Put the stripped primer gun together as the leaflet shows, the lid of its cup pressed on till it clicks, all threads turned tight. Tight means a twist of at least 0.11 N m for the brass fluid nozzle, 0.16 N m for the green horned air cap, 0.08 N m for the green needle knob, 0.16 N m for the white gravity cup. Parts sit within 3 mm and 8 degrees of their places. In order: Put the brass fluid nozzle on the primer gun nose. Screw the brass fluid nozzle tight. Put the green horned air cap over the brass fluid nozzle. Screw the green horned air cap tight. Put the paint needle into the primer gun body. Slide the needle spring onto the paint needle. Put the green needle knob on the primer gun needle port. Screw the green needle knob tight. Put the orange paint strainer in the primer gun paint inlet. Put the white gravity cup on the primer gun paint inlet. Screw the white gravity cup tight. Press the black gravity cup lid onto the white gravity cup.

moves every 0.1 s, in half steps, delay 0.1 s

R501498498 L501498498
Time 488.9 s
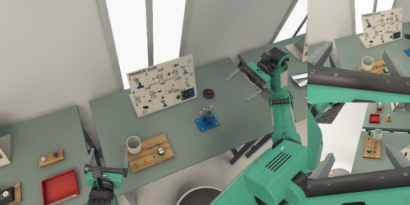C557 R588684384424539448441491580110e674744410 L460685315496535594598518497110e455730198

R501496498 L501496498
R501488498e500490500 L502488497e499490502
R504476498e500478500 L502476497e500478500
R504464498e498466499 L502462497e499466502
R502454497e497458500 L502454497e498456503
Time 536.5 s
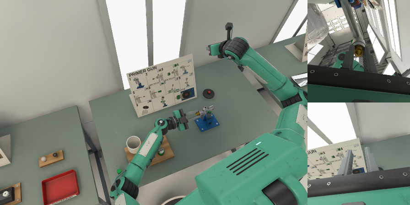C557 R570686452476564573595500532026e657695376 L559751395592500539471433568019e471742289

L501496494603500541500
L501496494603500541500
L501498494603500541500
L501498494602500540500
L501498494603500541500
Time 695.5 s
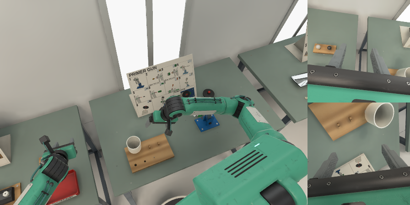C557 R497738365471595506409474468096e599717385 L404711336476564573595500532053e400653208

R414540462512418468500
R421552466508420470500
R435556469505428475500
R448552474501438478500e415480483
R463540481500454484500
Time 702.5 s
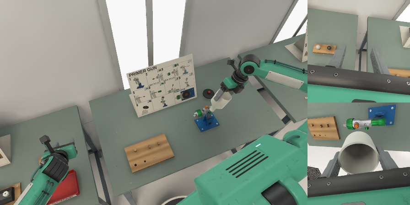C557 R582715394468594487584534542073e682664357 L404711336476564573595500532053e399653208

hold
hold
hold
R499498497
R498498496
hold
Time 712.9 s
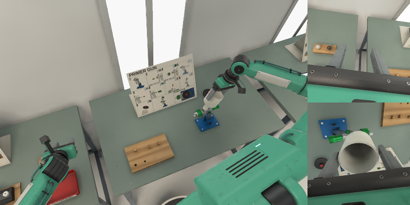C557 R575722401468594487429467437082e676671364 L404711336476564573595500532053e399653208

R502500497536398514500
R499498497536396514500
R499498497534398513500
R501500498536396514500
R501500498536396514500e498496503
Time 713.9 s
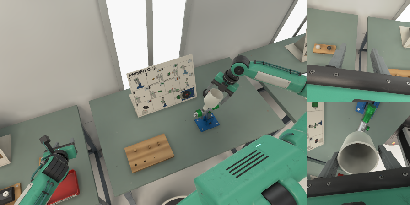C557 R575723400468594487588524459082e676671365 L404711336476564573595500532053e399653208

R501498498513464505500
R501496498503492502500
hold
R501498498500502500460
R501500498500500500460
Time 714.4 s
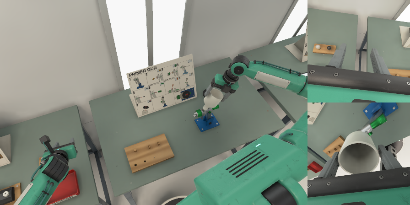C557 R575723401468594487594530484082e676671364 L404711336476564573595500532053e399653208

R502500497500500500460
R502500497500500500490
R501500498497510498490
R502500497485546494490
R502500497472582488500
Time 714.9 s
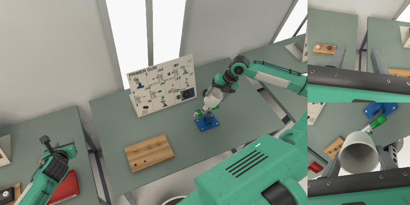C557 R575723401468594487593529477073e676671364 L404711336476564573595500532053e399653208

R499500497466598487500
R500500496466602487500
R502500497466604487500
R502500497466604487500
R502500497466602487500
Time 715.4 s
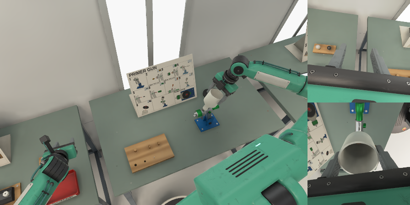C557 R575723401468594487538500407073e676671364 L404711336476564573595500532053e399653208

R502500497466602487500
R502500497466602487500
R500500496466602487500
R500500496466602487500
R500500496466602487500
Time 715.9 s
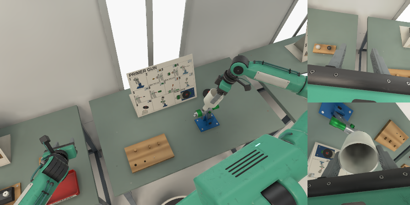C557 R575723401468594487447471420073e676672365 L404711336476564573595500532053e399653208

R500500496466604487500
R500500496466602487500
R500500496466602487500
R500500496466604487500e501494503
R500500496466602487500
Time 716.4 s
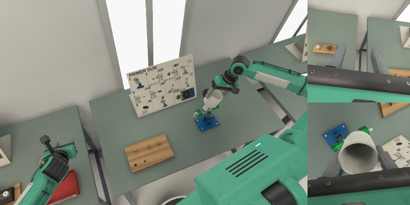C557 R575723401468594487405469507073e676671365 L404711336476564573595500532053e400653208

R500500496466604487500
R500500496466602487500
R500500496469592489500
R500500496481558493500
hold
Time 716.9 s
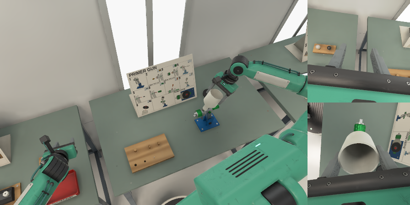C557 R575723401469594487446494584073e676671365 L404711336476564573595500532053e400653208

hold
R500498496502500501510
hold
hold
hold
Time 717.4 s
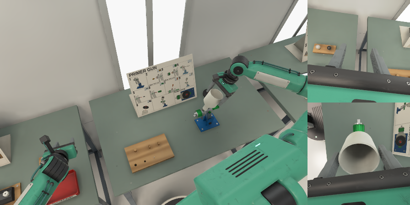C557 R575723400468594487449495586083e676671365 L404711336476564573595500532053e400653208

hold
R500500500509474505500
R501500498522434510500
R501498498531406514500
R501498498534398513500
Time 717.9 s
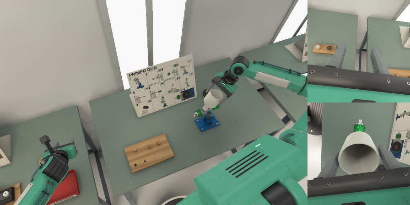C557 R575723401468594487425483565083e676671364 L404711336476564573595500532053e399653208

R499498497534400513500
R499498497536398514500
R501498498536398514500
R502498497534400513500
R502498497534398513500
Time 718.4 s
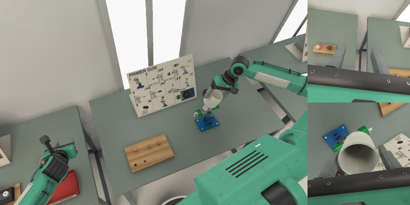C557 R575723401468594487410465473083e676671364 L404711336476564573595500532053e399653208

R501498498534398513500
R501498498534398513500
R501498498536398514500
R501498498536400514500
R502498497534400513500
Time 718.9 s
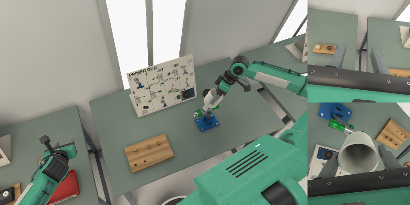C557 R575723401468594487477479405083e676672364 L404711336476564573595500532053e399653208

R502500497534398513500
R501500498534398513500e501498503
R501498498534398513500
R501496498534402513500
R499498497526424511500
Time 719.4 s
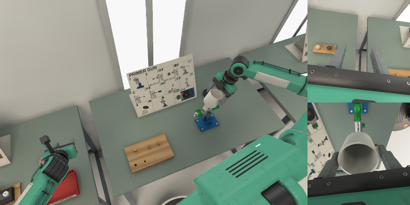C557 R575723401468594487564511424083e676671365 L404711336476564573595500532053e399653208

R501498498513464505500
hold
R501500498500500500500
R499498497500500500493
hold
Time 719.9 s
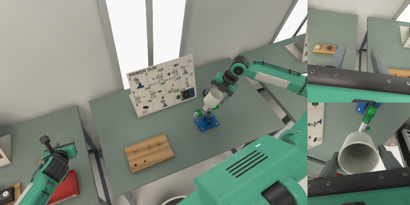C557 R575723401468594487580520444082e676671365 L404711336476564573595500532053e400653208

R502498497500500500493
hold
R501498498500500500493
hold
R501500498496510500500
R501500498484546495504
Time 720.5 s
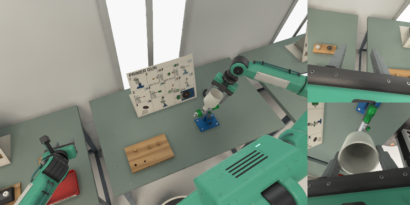C557 R575723401468594487580519443072e676671365 L404711336476564573595500532053e400653208

R501500498472582488500
R502500497467598485500
R502500497466602487500
R502500497466602487500
R502500497466600487500
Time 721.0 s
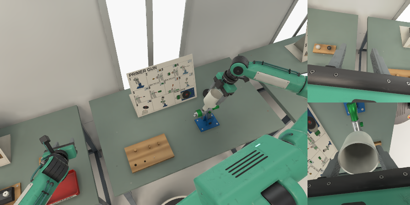C557 R575723401468594487516492402072e676671364 L404711336476564573595500532053e400653208

R502500497466602487500
R502500497464602486500
R502500497464602486500
R503500495464602486500
R503500495466602487500
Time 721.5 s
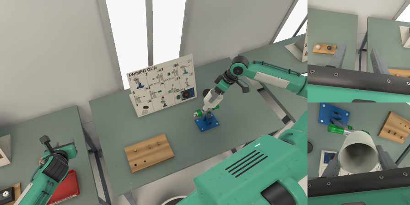C557 R575723401468594487430468436072e676672365 L404711336476564573595500532053e400653208

R501500494466600487500
R501500494466602487500
R501498494466602487500
R500498496466602487500e501496503
R500498496468596488500
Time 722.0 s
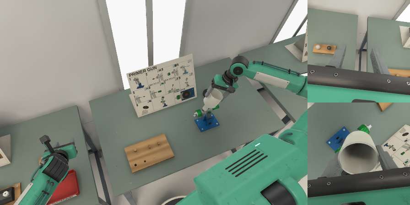C557 R575723401468594487408473529072e676671365 L404711336476564573595500532053e400653208

R500498496474574492500
R500498496482554494500
R500498496484546495500
R500498496487540495500
R500498496492524498500
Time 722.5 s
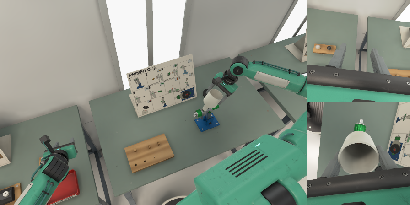C557 R575724401468594487439490579072e676671365 L404711336476564573595500532053e400653208

hold
hold
R502498497500504500514
hold
hold
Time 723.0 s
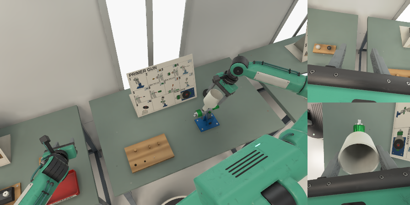C557 R575724401468594487444492582087e676671364 L404711336476564573595500532053e399653208

hold
hold
hold
R501494498
R504488498
R510478499
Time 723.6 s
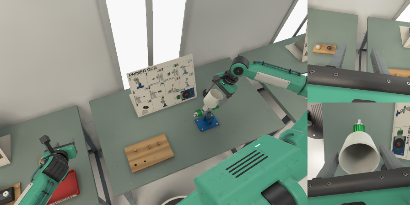C557 R575723401468594487445492583087e677670364 L404711336476564573595500532053e399653208

R513468501
R514460504
R515456506500502500460
R520464518500504500460
R521472535501510503463
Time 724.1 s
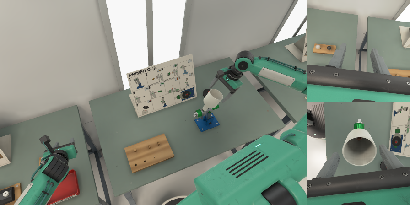C557 R579714402467594488446492584070e678668362 L404711336476564573595500532053e399653208

R524486558502518508500
R529498581503524511500
R533508600502530513500
R534514610503534515500
R534524610502534517500
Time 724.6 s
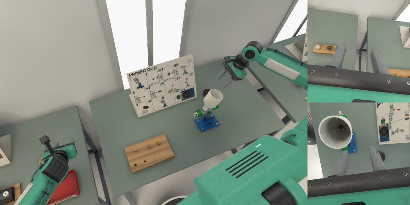C557 R586713423458591496465487593044e679668362 L404711336476564573595500532053e399653208

R533534602502534517500
R525552584501536519500
R517572563500536521500
R511594545500534521500
R506608529499534522500
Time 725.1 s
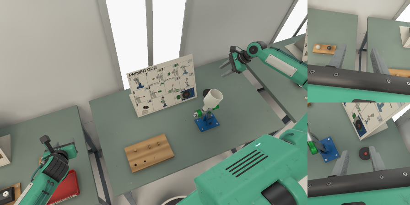C557 R593727446444582511498485599044e677671363 L404711336476564573595500532053e400653208

R503616523498534524500
R502618520496532523500
R502620520495530525500
R502618520495530525500e477556512
R504606516496528523500
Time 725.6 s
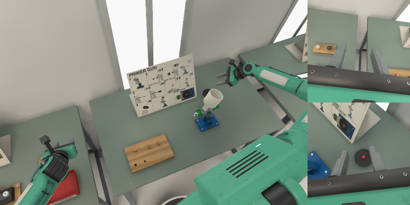C557 R594759453433570526529492595044e674682365 L404711336476564573595500532053e400653208

R504586514497522521500
R502564508498516515500
R500540504499510509500e487550495
R500518500500506504500e493530496
R500506496499502502500e497514498
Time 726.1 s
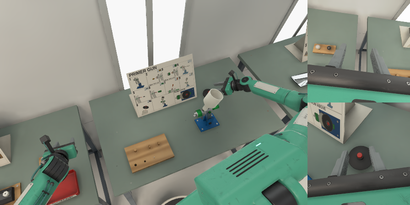C557 R595777456429561535544500590044e670695364 L405711336476564573595500532053e400653208

hold
hold
hold
hold
R498502499
R496506500
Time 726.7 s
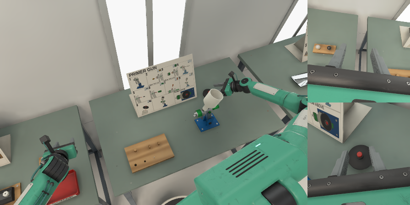C557 R595778456429561535545500589044e670695364 L404711336476564573595500532053e400653208

R493514500e488526500
R490522501e485534498
R488530500
R489532503
R489530503
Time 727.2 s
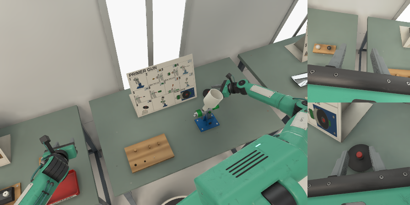C557 R592785456429561535544500590044e666703364 L404711336476564573595500532053e400653208

R490526501
R491518499
R496510500
R498502499
hold
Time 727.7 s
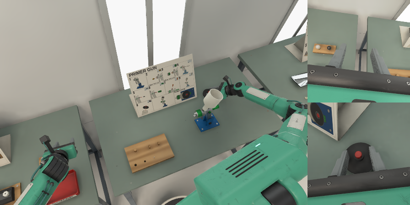C557 R590789457429561535544500590044e663707365 L404711336476564573595500532053e400653208

hold
R501498498500500500460
R501498498500500500460
R499498497500500500466
hold
hold
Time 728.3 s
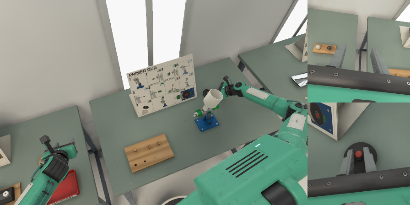C557 R590789457429561535544500590021e663707365 L404711336476564573595500532053e400653208

hold
R501492498
R502484497
R501468491500496500500
R499452486500488500500
R500428477501478498500
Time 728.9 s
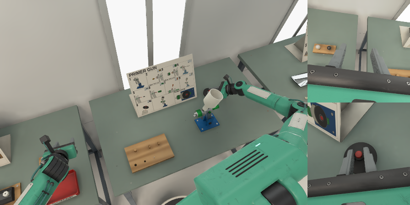C557 R590783456428561533541500591021e666703365 L404711336476564573595500532053e400653208

R498410464501466498500
R497394452500454500500
R498382443499446502500
R497376438500442504500
R499376435500442507500e508458507
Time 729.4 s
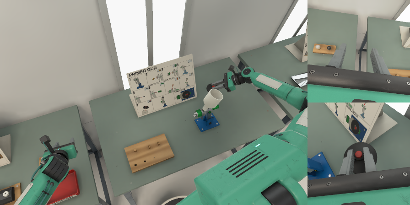C557 R589756444420561501502500600021e672688365 L405711336476564573595500532053e400653208

R500376436501442510500e504466505
R502374437502442513500e499472509
R501374434500442516500
R503376435500442521500
R503390430500442523500
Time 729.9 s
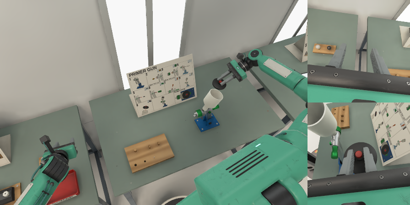C557 R590724428423551461452495588021e673680366 L404711336476564573595500532053e400653208

R502412429498446524500
R500440436498452524500
R499466446497460521500
R497488461497472517500
R496502475497482512500
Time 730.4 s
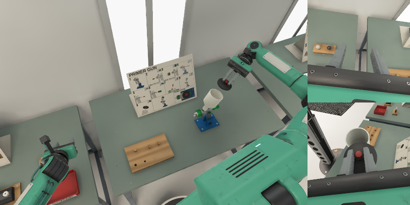C557 R589710413436536433424484564021e671683369 L404711336476564573595500532053e400653208

R498506487499490506500
hold
hold
hold
hold
R496496491
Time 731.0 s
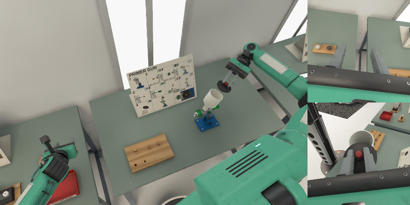C557 R589711412438534430422482560021e669684369 L404711336476564573595500532053e400653208

R492494486
R484490479
R478488474
R473488466
R471488462499500502500
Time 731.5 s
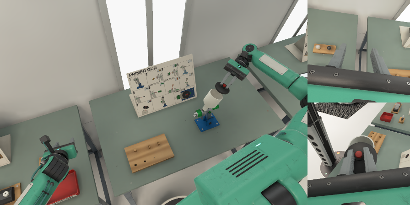C557 R584709407438534430422483560021e671683368 L404711336476564573595500532053e400653208

R475490467
R478494474
R485498482
R493500489
hold
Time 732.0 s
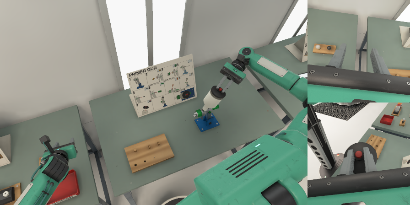C557 R579708401438534429422482560021e672682367 L404711336476564573595500532053e400653208

R499498497
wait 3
R500500496
R500504496
R499508497
R498508496
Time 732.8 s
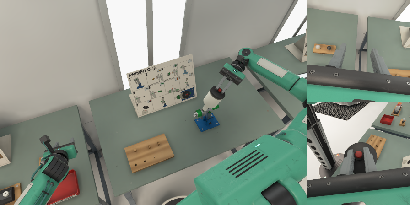C557 R579709401438534430422482560021e672682367 L404711336476564573595500532053e400653208

R496508495
R496508495
R498510496
R496512495
R494516494501500498500
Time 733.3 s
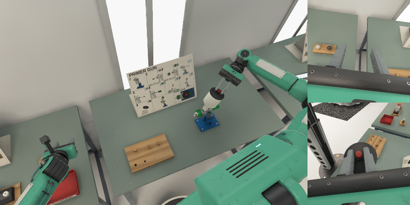C557 R578711401437533429422482560021e672683367 L405711336476564573595500532053e399653208

R492518493
R494518494
R494518494
R499500497501500498500
hold
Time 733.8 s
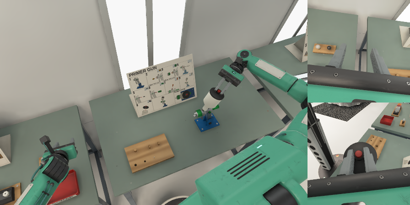C557 R578712401437532429422482560021e671684368 L405711336476564573595500532053e399653208

hold
hold
hold
hold
R499498497500500500500
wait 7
R499498497500500500515
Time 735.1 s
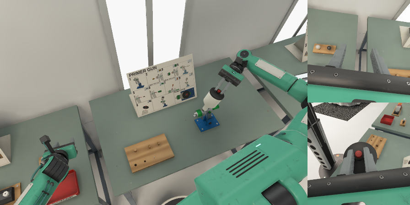C557 R578711401438533429422482560021e671684367 L405711336476564573595500532053e399653208

hold
hold
hold
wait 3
R504494500
R510488506501500498500
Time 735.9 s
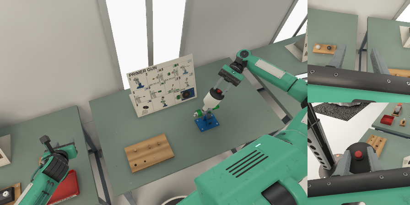C557 R578711401438533429422482560036e671684367 L404711336476564573595500532053e400653208

R519478515
R526468522
R537456533
R544448539499500502500
R544450539
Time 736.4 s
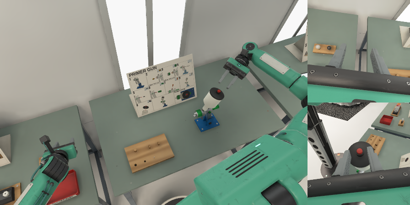C557 R586702409438533429422482560036e671682368 L404711336476564573595500532053e400653208

R540456535
R530468524
R521478516
R509490505
hold
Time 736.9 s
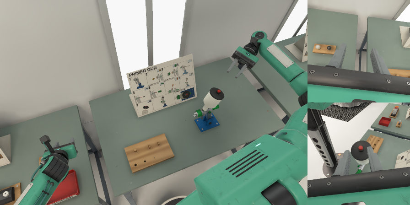C557 R593695416438532429422482560036e669682370 L404711336476564573595500532053e400653208

R500498496
hold
hold
hold
hold
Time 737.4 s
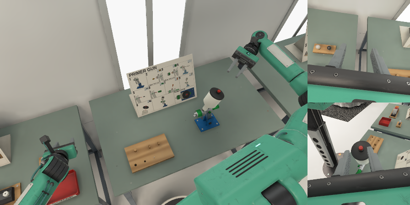C557 R593695416438532429422482560036e669682370 L404711336476564573595500532053e400653208

hold
hold
